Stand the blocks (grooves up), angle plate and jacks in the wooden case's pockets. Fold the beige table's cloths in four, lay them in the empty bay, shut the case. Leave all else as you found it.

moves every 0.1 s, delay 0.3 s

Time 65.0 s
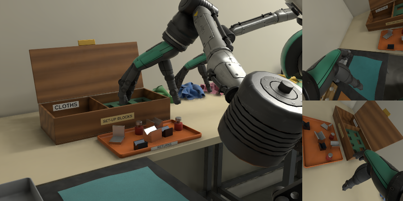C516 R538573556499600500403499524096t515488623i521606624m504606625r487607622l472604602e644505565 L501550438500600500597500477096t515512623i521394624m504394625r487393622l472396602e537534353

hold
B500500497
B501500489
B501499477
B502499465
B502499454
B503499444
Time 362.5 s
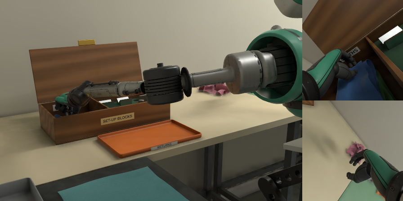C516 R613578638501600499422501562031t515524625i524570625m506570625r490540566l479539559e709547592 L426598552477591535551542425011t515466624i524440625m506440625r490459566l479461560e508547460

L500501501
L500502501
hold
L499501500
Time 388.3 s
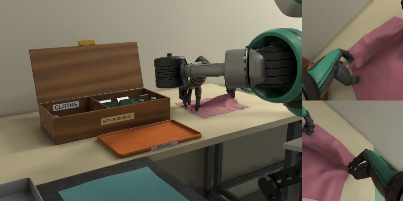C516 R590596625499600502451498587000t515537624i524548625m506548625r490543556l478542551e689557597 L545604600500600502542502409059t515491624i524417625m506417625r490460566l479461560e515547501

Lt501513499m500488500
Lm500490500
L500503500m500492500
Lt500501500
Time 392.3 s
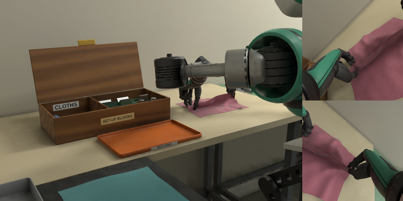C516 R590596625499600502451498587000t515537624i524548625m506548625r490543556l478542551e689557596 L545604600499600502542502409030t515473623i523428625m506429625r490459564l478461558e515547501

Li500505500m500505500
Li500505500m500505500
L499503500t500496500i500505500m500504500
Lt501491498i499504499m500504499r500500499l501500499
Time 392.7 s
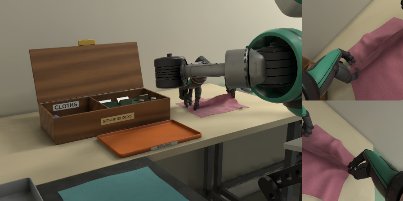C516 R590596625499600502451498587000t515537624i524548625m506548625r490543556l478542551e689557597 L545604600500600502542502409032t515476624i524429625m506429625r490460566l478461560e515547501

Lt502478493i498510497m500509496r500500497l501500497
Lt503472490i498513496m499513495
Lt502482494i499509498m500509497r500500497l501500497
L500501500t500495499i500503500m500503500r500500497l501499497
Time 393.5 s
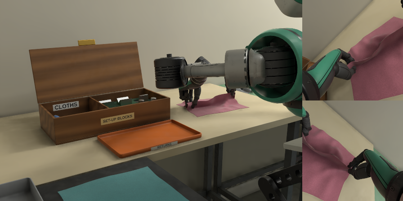C516 R590595625499600502451498587000t515537624i524548625m506548625r490543556l478542551e688557597 L545604600499600502542502409000t517456620i522441624m506442623r490460562l479461555e515548501

Lt499504502m500499501r500499499l500499499
Lt500504502i500498501r499498500l500499500
Lr499499501l500499502
Lr500500502l500500502
Lr500501503l500501503
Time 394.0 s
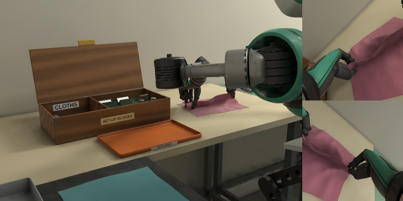C516 R590596625499600502451498587000t515537624i524548625m506548625r490543556l478542551e689557597 L545604600499600503542503409003t515460622i523442624m506442624r490459559l479460553e515548501

Lt500505501i501498501
L500503500m500499501r500500502l501500502
L500500500499500500500r500500502
L501498500l500500501
L500496500l500500501
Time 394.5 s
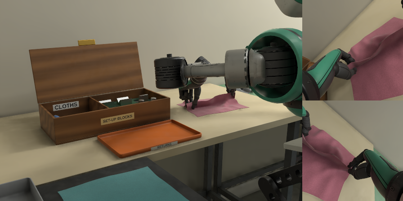C516 R590596625499600502451498587000t515537624i524548625m506548625r490543556l478542551e689557596 L545604600499600503542503409004t515461623i523442624m506442624r490459562l478461556e515548501

L500496500r500500501
Lt500505501i500496500m500495500r500500502l500500502
Lt500507501i500494500m500494500
Li500495500
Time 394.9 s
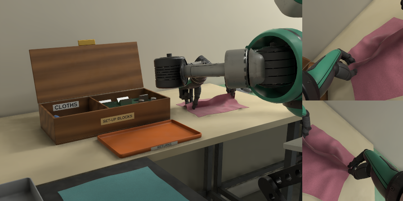C516 R590596625499600502451498587000t515537624i524548625m506548625r490543556l478542551e689557597 L545603600499600502542502409009t515465624i524440625m506441625r490459564l479460557e515547501

L500499500r500500501
Lm500499500
R500499500
L500499500
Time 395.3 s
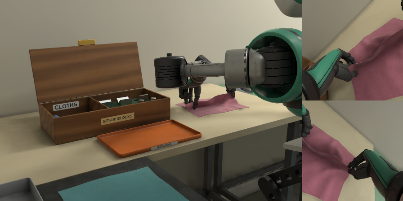C516 R590596625499600502451498587000t515537624i524548625m506548625r490543556l478542551e689557597 L545603600499600502542502409021t515471625i524435625m506435625r490459566l478460559e515547501

R500498500 L500496500
R500497500 L500493499500499500500
R500495500 L501490499
R500494500 L501487499500499500500
R500493501 L500485500500499500500
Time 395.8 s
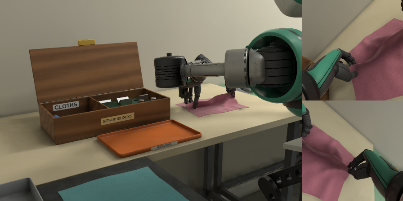C516 R590595625499600502451498587000t515537624i524548625m506548625r490543556l478542551e688557597 L545602600499600502542502409022t515472625i524435625m506435625r490459566l478460559e515547501

R500493501 L500484499
R500493501 L501485499500499500500
R500494501 L501487499
R500495501 L500491500500499500500
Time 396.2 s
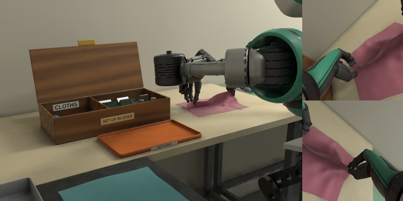C516 R590593626498600502451498587000t515537624i524548625m506548625r490543556l478542551e688557597 L545597600499600502543502410022t515472625i524435625m506435625r490459566l478460559e515545501

L500494500
R500498500 L500497500
L500498500
hold
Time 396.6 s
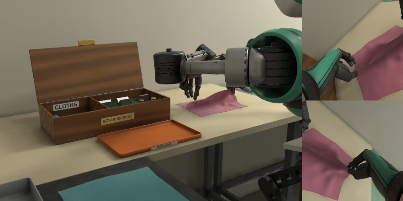C516 R590591626499600502451498587000t515537624i524548625m506548625r490543556l478542551e688556597 L545592600499600502544502410022t515472625i524435625m506435625r490459566l478460559e515543501

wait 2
L500501500t500504500i500496500m500496500
L500503500
L500505500
L500508500
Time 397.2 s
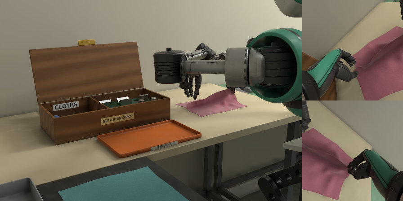C516 R590590626499600502451498587000t515537624i524548625m506548625r490543556l478542551e688556597 L545592600499600502544502410022t515472625i524435625m506435625r490459566l478460559e515543501

L499511500500501500500
L499513500
L499514500500502500500
L500515500e500502499
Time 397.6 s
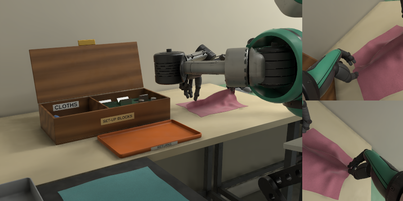C516 R590590626499600502451498587000t515537624i524548625m506548625r490543556l478542551e688556597 L545594600499600502544502410030t515476625i524431625m506431625r490459566l478460559e515544501

L499513500
L500509500501501501500
L500506500
L500503500
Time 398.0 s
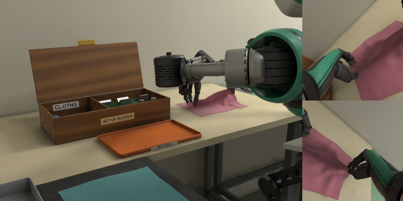C516 R590590626499600502451498587000t515537624i524548625m506548625r490543556l478542551e688556597 L544599600500600501542501409030t515476625i524431625m506431625r490459566l478460559e515546501

hold
hold
L500500500
hold
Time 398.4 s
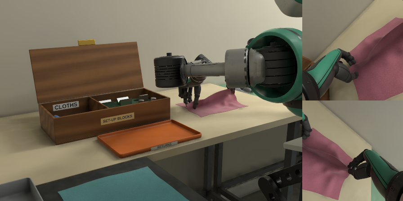C516 R590590626499600502451498587000t515537624i524548625m506548625r490543556l478542551e688556597 L544602600499600502541503409030t515476625i524431625m506431625r490459566l478460559e515547501

hold
Lt500493500i500505500m500505500
hold
Li500505500
Lt500495500i500505500m500505500
Lt500495500i500505500
Lt500495500i500505500m500505500
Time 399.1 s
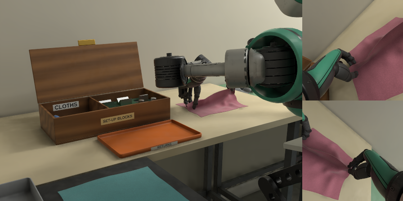C516 R590590626499600502451498587000t515537624i524548625m506548625r490543556l478542551e688556597 L544603601499600502542503409022t515471625i524434625m506434625r490459566l478460559e515547501

Lt500495500i500505500m500505500
Lt500495500i500505500m500505500
Lt500495500i500506500m500505500
Lt500495500i500506500m500505500
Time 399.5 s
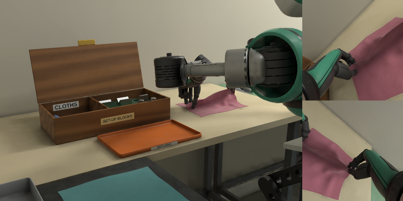C516 R590590626499600502451498587000t515537624i524548625m506548625r490543556l478542551e688556597 L544603601499600502542503409011t515465625i524440625m506440625r490459566l478460559e515547501

Lt500494500i500506500m500505500
Lt500492499i499507499m500506500
Lt500496499i499507498m500507499
Lt500495498i499506498m500506498
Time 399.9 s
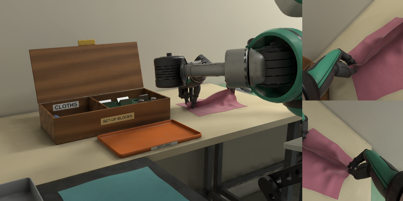C516 R590590626499600502451498587000t515537624i524548625m506548625r490543556l478542551e688556597 L544602601499600502542503409001t515461625i524445626m506445626r490459566l478460559e515547501

Lt501482494i497510497m499508495r500500499l501500499
Lt502469488i495514494m499512492r500500497l501500498
Lt503461482i494518492m498516490l501500497
Lr500500497
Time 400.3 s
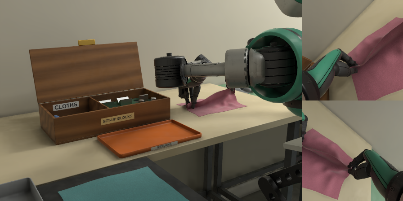C516 R590590626499600502451498587000t515537624i524548625m506548625r490543556l478542551e688556597 L544602601499600502542503409000t516464626i525449626m507448627r490459566l478460559e515547501

Li495517492r500500497l500500498
Lr500500497l500500498
Lr500500497l500500498
Lr500500497l500499498
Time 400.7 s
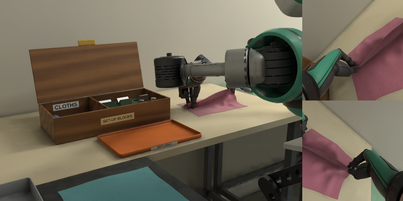C516 R590590626499600502451498587000t515537624i524548625m506548625r490543556l478542551e688556597 L544602601499600502542503409000t515462626i522449626m508448626r490460563l479460557e515547501

Ll500499498
Lr500499497l500499498
Ll500499498
hold
R500499500 L500498499r500499499l500499499
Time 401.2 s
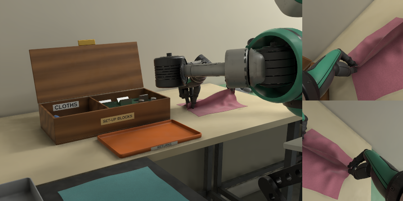C516 R590590626499600502451498587000t515537624i524548625m506548625r490543556l478542551e688556597 L544603600499600502542503409000t515461626i524449626m507447626r490460559l478459553e515547501

R500497500 L500495499
R500494500 L500491499500499500500r499499499
R500491500 L501487499r499499499
R500487500 L501482498500499499500
R500485499 L500478498499498500500
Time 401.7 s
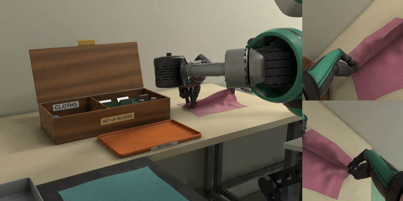C516 R590590626499600502451498587000t515537624i524548625m506548625r490543556l478542551e688555597 L544602600499600502542503409000t515461626i524449626m507447626r490458556l478458551e515547500

R500484497 L500476497499498500500r500499500
R501486495499499499500 L501477496499498500500
R502487493 L501478494500498499500
R503487491 L502478493500498499500
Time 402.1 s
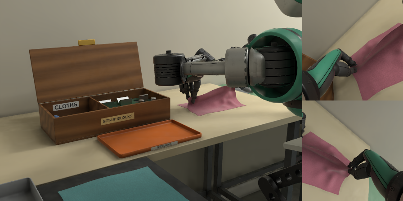C516 R590586626498600502451498587000t515537624i524548625m506548625r490543556l478542551e687554597 L544595600499600502543502410000t515461626i524449626m507447626r490457556l478458551e515544500

R503487489499500500500 L502479490499498500500e498488497
R503488489499499499500 L504480489499498500500
R503489489499499499500 L504482487498498499500
R503488489499499499500 L504483485498498499500
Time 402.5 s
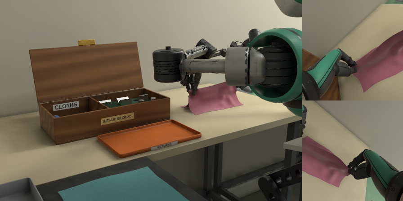C516 R591580623499600501450499587000t515537624i524548625m506548625r490543556l478542551e687552598 L545587598500600502546502411000t515461626i524449626m507447626r490457556l478458551e514541499

R503488489 L504482484498498499500
R503488488498499499500 L505482484499498499500
R503488488e500492501 L505483484499498499500
R503488489 L504484484498498499500
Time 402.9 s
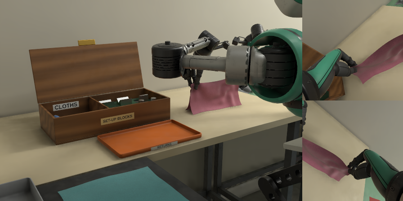C516 R592576619500600500449500586000t515537624i524548625m506548625r490543556l478542551e687551598 L546579593500600500548500413000t515461626i524449626m507447626r490457556l478458551e513537497

R503490491499499499500 L504486486
R502493493 L503489489499499500500
R501495495 L502492493499499500500
R501496497 L501495496
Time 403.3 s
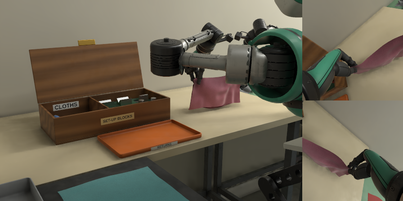C516 R593571614501600498448502586000t515537624i524548625m506548625r490543556l478542551e687548599 L548572586501600498551498414000t515461626i524449626m507447626r490457556l478458551e512535494

L501497498
hold
hold
hold
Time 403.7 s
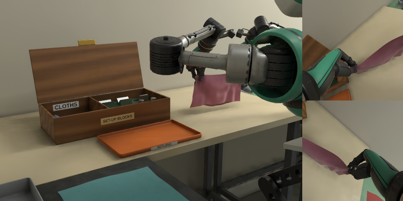C516 R594569612501600497448503585000t515537624i524548625m506548625r490543556l478542551e687548599 L549569583502600497552497415000t515461626i524449626m507447626r490457556l478458551e511533493

hold
hold
hold
hold
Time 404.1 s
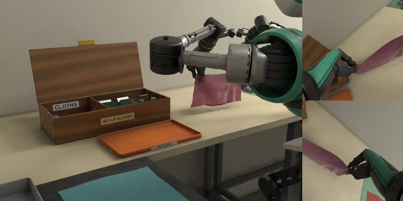C516 R594569612502600497448503585000t515537624i524548625m506548625r490543556l478542551e687547599 L549569582502600497552497415000t515461626i524449626m507447626r490457556l478458551e511533493

hold
hold
hold
hold
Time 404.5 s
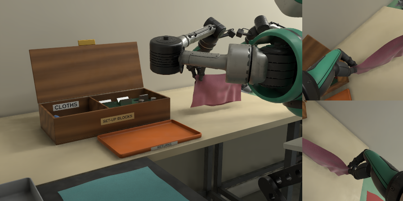C516 R594569612502600497448503585000t515537624i524548625m506548625r490543556l478542551e687547599 L549569582502600497552497415000t515461626i524449626m507447626r490457556l478458551e511533493

hold
R500502499 L500501500
R501504498499500500500 L501504499499500499500
R502508497498500499500 L502509497498500499500
R502512497497500498500 L502513497497500498500
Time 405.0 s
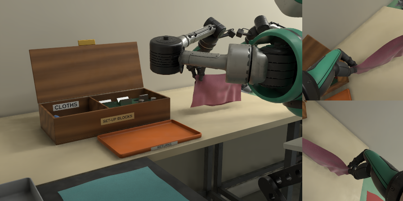C516 R594569612502600497448503585000t515537624i524548625m506548625r490543556l478542551e687547599 L549569582502600497552497415000t515461626i524449626m507447626r490457556l478458551e512533493

R500516500497500498500 L499515500497500498500
R497516505497500498500t504534483 L496516505497500498500
R493514512497500498500 L492514512497500498500
R489511518497500498500 L489512517e504501510
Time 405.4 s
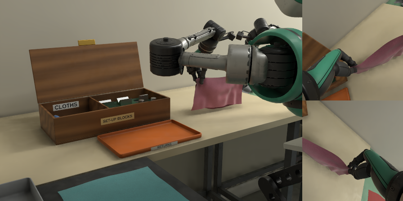C516 R594572611503600494448507585000t515537624i524548625m506548625r490543556l478542551e687549599 L549573582503600494552493415000t515461626i524449626m507447626r490457556l478458551e511534493

R487510521498500499500 L487510520498500499500
R487510521498500499500 L487510521498500499500
R488512520498500499500 L488512520498500498500
R488513519498500499500 L488513519498500498500
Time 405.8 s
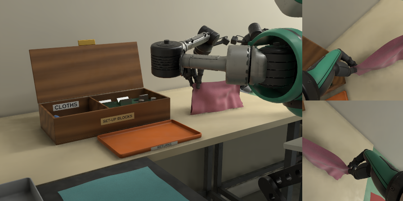C516 R591578616506599490448512585000t515538624i524548625m506548625r490543556l478542551e684551599 L546578587506599490552489415000t515461626i524449626m507447626r490457556l478458551e512536496

R488515518498500499500 L489514518498500499500
R489516518498500499500 L489516518498499499500
R490517518498501499500 L489517517498500499500
R490517517498500499500 L489518517498500498500
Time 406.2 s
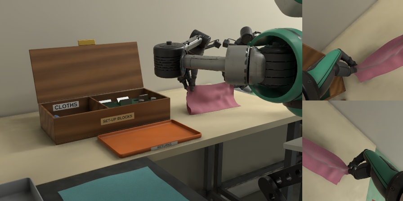C516 R586583624508599487448516584000t515538624i524548625m506549625r490543556l478542551e679552599 L541583595508599486551484416000t515461626i524449626m507447626r490457556l478458551e514538501

R489517517498500498500 L490518517498500498500
R489517517497500498500e483499499 L490518517497499498500
R489517517497500498500 L490517517497500498500
R490517516497500498500 L490518516497500498500
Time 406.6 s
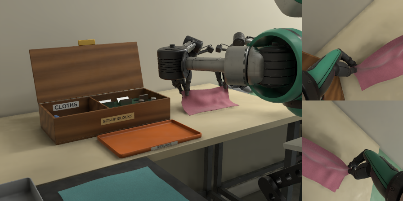C516 R582590631510598483449520583000t515538624i524548625m506549625r490543556l478542551e673554599 L537590602511598483551480416000t515461626i524449626m507447626r490457556l478458551e518541506

R492516513497500498500 L491516513497500498500
R494513511497500498500 L493512510497500499500
R496508507498500499500 L495508507498500499500
R497504504 L498505504
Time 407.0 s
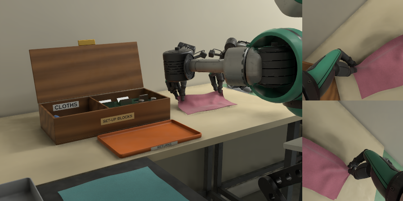C516 R578597638513597478449526582000t515538624i524548625m506549625r490543556l478542551e665554598 L533598608514597478550474418000t515461626i524449626m507447626r490457556l478458551e522544513

R498502502500500500500 L499502502
hold
hold
hold
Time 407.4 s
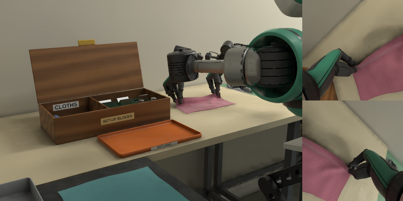C516 R576600640515596475450529581000t515538624i524549625m506549625r490543556l478542551e659554597 L532601611515596475550471418000t515461626i524449626m507447626r490457556l478458551e526545517

Rt503530486i495486493m499489493r500500501l500500501 Lt503467485i496515493m498514491
Rt501514494i498499498m500501497r500498503l501498504 Lt502485493i499502498m499502496r500500503l501502502
Rt500494499i501514501m500516500r500497506l501498506 Lt501507498i500487499m501488498r500504506l501502506
Rt500486501i501518501m500520501r500498508l501498506 Lt500515499i499483501m503484500r500503509l501502507
Rt499482502i500520500m500519502l500499503 Lt500519500i499482500m501484501l500501505
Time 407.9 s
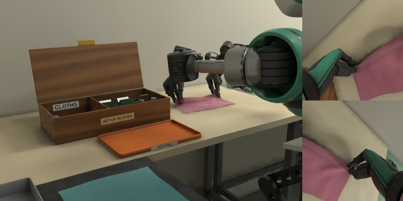C516 R576601640515596475450529581000t515538624i524549625m506549625r490543556l478542551e659554597 L531601611515596475550471418000t515461626i524449626m506447626r490457556l478458551e526546517

Rt499489501i499510499m500509501r500500504l500500502 Lt500512501i499491500m500492501l500501503
Rm500502500l500500502 Lt500504500i500498499m500498500r500500502
Ri500499500m500499500
Lm500501500
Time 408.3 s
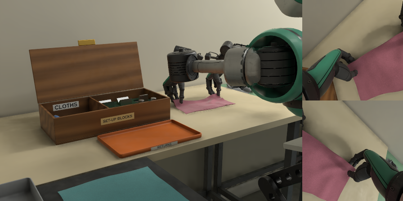C516 R576601640515596475450529582025t515527625i524567626m506568625r490540564l479540557e659554597 L531601611515596475550471418025t515472624i524433626m506432625r490460564l479460558e526546517

Rm500499500
Rt500501500
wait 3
R500498500 L499498502
R499497502501500501500 L498495504502500501500
R498495504502500501500 L495491508504500503500e500493501
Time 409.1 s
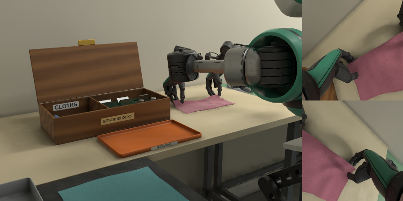C516 R576601640515596475450529582030t515524624i524570626m506569625r490540566l479539559e659554597 L531601611515596475550471418031t515476624i524430625m506430625r490460566l478461559e526546517

R497493506503500502500 L494487511505501504500
R496489508504500503500 L495484510506504504500
R496486509505500503500 L499482507507507503500
R499485507505499503500 L501482502507509503500
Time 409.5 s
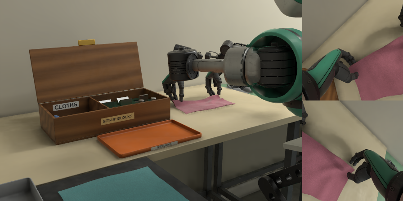C516 R576599642514596477450527582030t515525624i524570626m506569625r490540566l479539559e659554597 L530599613513597479551475417031t515476624i524430625m506431625r490460566l478461559e526545518

R503484504505498503500 L503482499506511503500
R507483502505497503500 L505483498506512502500
R510483501505497503500 L505484498506512502500
R511483500504497503500 L506487498505512501500
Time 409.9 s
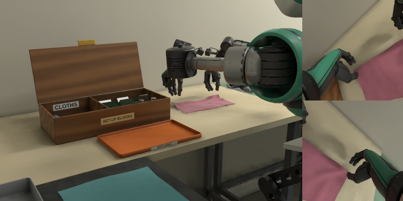C516 R574594645510598483448520583030t515525624i524570626m506569625r490540566l479539559e659552597 L529592616507599486543485411031t515476624i524430625m506431625r490460566l478461559e524542516

R511484499504497503500 L507491499504512501500
R512485499503497503500 L508495499502512500500
R514488498503497502500 L509498499501513500500t500503500i500497500m500497500
R515490498502496502500 L509500499501513500500t500508500i500491500m500491500
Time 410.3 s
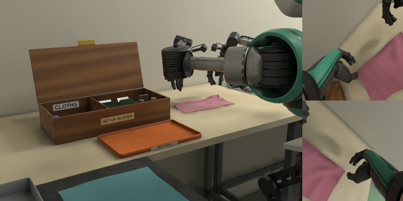C516 R578588646507599490444512582030t515525624i524570626m506569625r490540566l479539559e666552599 L531586615502600493527492404031t515476624i524430625m506431625r490460566l478461559e521541512

R516492497502496501500e521496501 L508501499501513500500t500511500i500489500m500489500e498500497
R517494496501497501500 L508501498501513499500
R518495495500497501500 L508499499501513499500
R519496494500497501500 L509500499501513499500
